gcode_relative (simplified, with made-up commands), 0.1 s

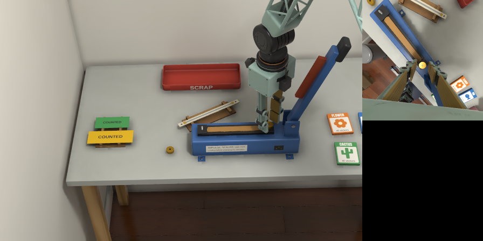R 368 -560 116, -2 0 -100, -71 -71 1, 42. Base. Camera 553 740 1486, 5 -69 -72, -100 -1 -5

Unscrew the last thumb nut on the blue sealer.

G4 P0
